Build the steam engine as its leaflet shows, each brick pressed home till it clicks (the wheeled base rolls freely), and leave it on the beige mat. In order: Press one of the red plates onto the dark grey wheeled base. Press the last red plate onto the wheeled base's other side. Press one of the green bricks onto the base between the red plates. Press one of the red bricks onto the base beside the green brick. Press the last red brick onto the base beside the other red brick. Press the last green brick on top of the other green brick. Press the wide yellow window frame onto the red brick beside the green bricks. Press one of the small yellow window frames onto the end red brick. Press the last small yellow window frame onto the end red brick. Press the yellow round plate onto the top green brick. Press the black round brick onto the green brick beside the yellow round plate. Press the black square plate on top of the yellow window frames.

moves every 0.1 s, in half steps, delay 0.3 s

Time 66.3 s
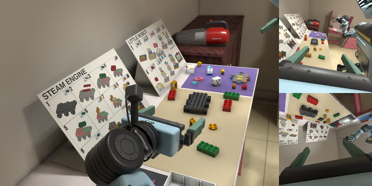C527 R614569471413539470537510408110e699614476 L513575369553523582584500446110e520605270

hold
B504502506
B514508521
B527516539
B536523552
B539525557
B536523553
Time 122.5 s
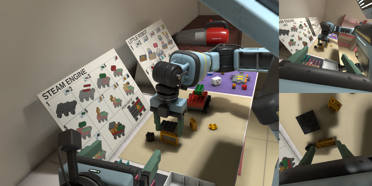C527 R513632425500600500586500449071e571589475 L486575343533523592594500466110e516605249

R500512500500500502460
R500504500500500500460
R500502500500500500490
R500500502500500502490
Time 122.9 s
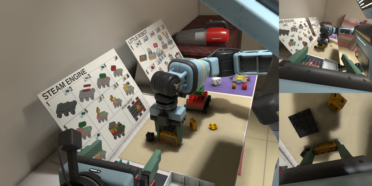C527 R513637425500600500586500450063e571592475 L486575343533523592594500466110e516605249

R507484512501500510490
R516464525503498520500
R529448546506496530500
R542440566508494538500
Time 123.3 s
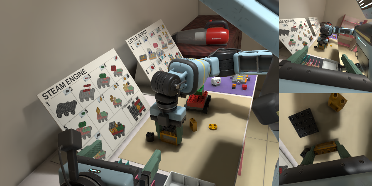C527 R513636426497600500586503450063e573591477 L486575343533523592594500466110e516605249

R551440581510494531500
R558446587513494521500
R558458589512494507500e593464546
R558470591510494497500
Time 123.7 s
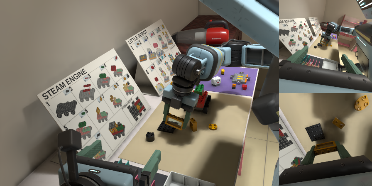C527 R522624439473596505585526454063e590586490 L486575343533523592594500466110e516605249

R558482591509494491500
R560492588507494490500
R557502585499494480500
R551506579490496471500
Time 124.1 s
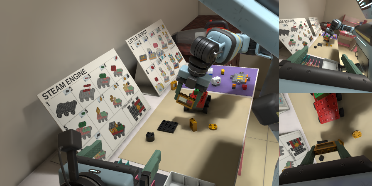C527 R534617458471595512586531460063e610580499 L486575343533523592594500466110e516605249

R540510562486496469500
R529514544484496471500
R518516525489498481500
R507514512493500490500
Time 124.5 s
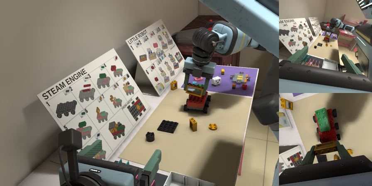C527 R545618475489599507592513463063e621579501 L486575343533523592594500466110e516605249

R502512504
R500508500
R500506500
hold
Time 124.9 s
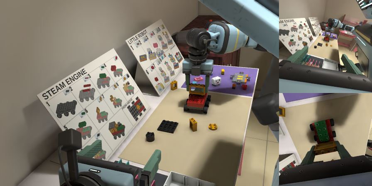C527 R547621479499600501593502463063e621580500 L486575343533523592594500466110e516605249

R500502500
hold
hold
hold
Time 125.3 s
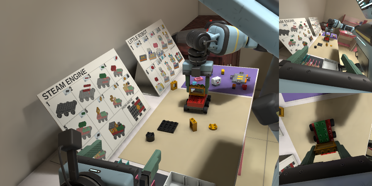C527 R547622479498600501593502463063e621581500 L486575343533523592594500466110e516605249

hold
R502504504502498498500
R502506506
R502510506502498498500
R502512506
R502514504
R500518502
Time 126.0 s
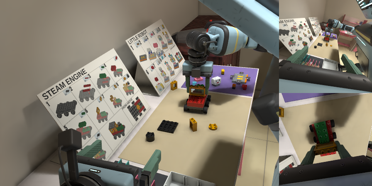C527 R548624480500600502593501464063e621581500 L486575343533523592594500466110e516605249

R500524500
R500526500
hold
R500524502
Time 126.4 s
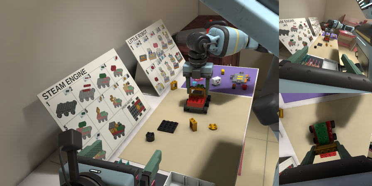C527 R548625480499600502593501464063e622582500 L486575343533523592594500466110e516605249

hold
hold
hold
R502512502
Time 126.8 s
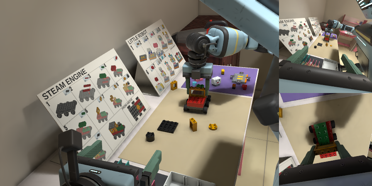C527 R548625480500600502593501464063e621582500 L486575343533523592594500466110e516605249

R502502502500500500510
R500500502e500494500
R500498500e498492500
hold
R500496500
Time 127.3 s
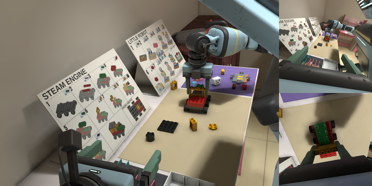C527 R548625480500600502593501464072e622581500 L486575343533523592594500466110e516605249

R500478500
R500456500
R498444496502498502500
R495446490504496508460
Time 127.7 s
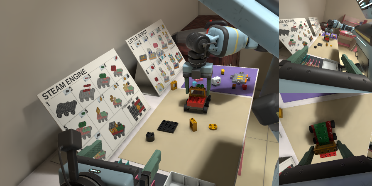C527 R548624480500600502593501464073e622580501 L486575343533523592594500466110e516605249

R490460471511486519500
R485480451520476529500
R475502427522466531500
R470520408517460523500e468508496
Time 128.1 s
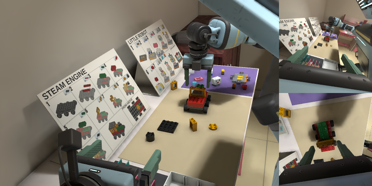C527 R547613478495600505594506466062e621577501 L486575343533523592594500466110e516605249

R468536400511456511500e445514491
R468544402504456502500e429520484
R472548412502460498500e435524484
R477544427502468498500
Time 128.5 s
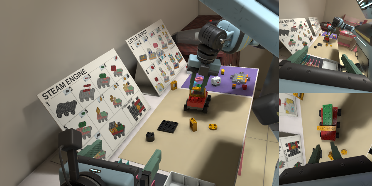C527 R542614461473595514596528494033e615578500 L486575343533523592594500466110e516605249

R487532451502478500500
R492520470500486502500
R495510486
R498506496500498500500
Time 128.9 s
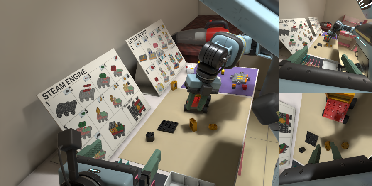C527 R537624444471595509594526521033e603583496 L486575343533523591594500466110e516605249

hold
hold
hold
R502518500497500488500
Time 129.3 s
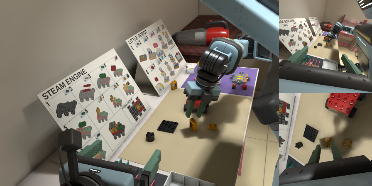C527 R536626441470595508593527525033e602584496 L486575343533523592594500466110e516605249

R502534500494498474500
R500544500490498465500
R500542500488498461500
R502534500492498470500
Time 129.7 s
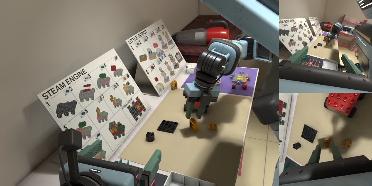C527 R536630441479598506595519525033e600585495 L486575343533523592594500466110e516605249

R502522500497500486467
R502512500500500496500
hold
hold
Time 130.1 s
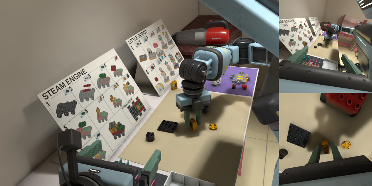C527 R536637441500600500597500526032e595588492 L486575343533523592594500466110e516605249

R500496502
R500476504500502504500
R499454512503508510500
R502440540507524524500
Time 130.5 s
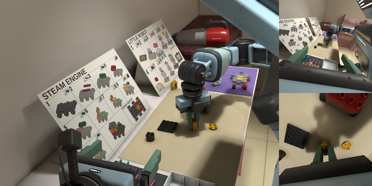C527 R536637441500600500597500526015e595588492 L486575343533523592594500466110e516605249

R504436568510540533500
R508442598506556526500
R509456612499566508500
R508472598489558489500e533478510
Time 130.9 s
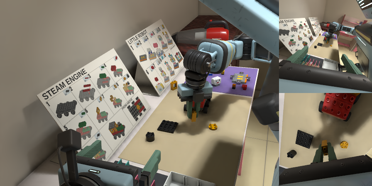C527 R537625450485599506598515510015e603583496 L486575343533523592594500466110e516605249

R504486572482542475500
R502500540487524477500
R501508516493510486500
R502512504498504494500
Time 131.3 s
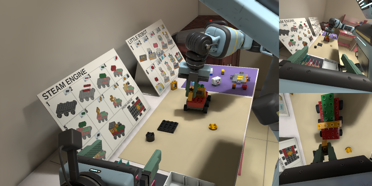C527 R538619470492600504594509468015e612579499 L486575343533523592594500466110e516605249

R500512502
R500508500
R500506500
hold
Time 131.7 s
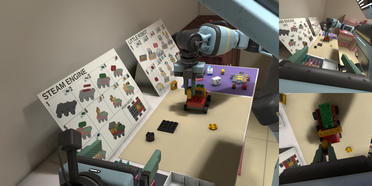C527 R538621472499600501593502463015e610580499 L486575343533523592594500466110e516605249

hold
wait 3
R500506500
R500512502
R500512504
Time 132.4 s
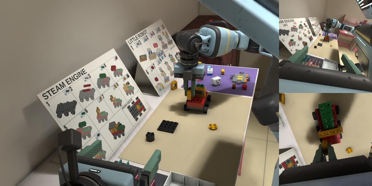C527 R538622472499600501593502463015e610580499 L486575343533523592594500466110e516605249

R500512506
R502514504
R502520502
R502526500
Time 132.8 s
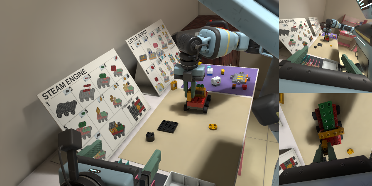C527 R538624473499600501593502463015e611581499 L486575343533523592594500466110e516605249

R502532502
R502532502
hold
hold
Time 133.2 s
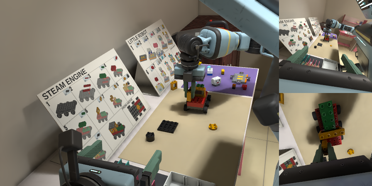C527 R538624473497600501593503463015e611581499 L486575343533523592594500466110e516605249

hold
R502516500500500498500
R500500500500500500500
R500492498502500502500
R500488494502498504500
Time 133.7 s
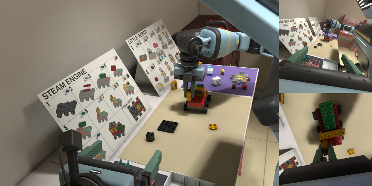C527 R538624473498600501593503463015e611581499 L486575343533523592594500466110e516605249

hold
R500496498
hold
hold
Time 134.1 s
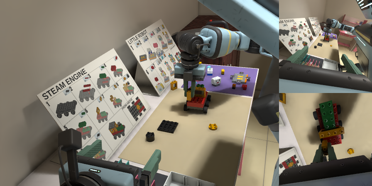C527 R538622472496600502593505464015e611581499 L486575343533523592594500466110e516605249

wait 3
R500506502500500502500
R502510504
R502510504
R502510504
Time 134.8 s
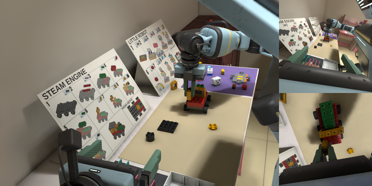C527 R538622472495600502593505464015e612581499 L486575343533523592594500466110e516605249

R500514504
R500518502
R500522500
R500526500
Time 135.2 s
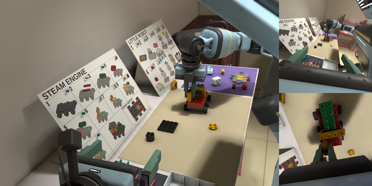C527 R538624473495600502593506464015e613582499 L486575343533523592594500466110e516605249

R500526502502500500500
hold
hold
hold
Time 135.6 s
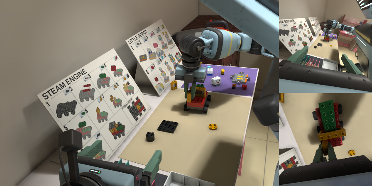C527 R538625473494600502593506464015e613582499 L487575343533523592594500466110e516605249

hold
R502514502
R500502500500500498510
R500500500
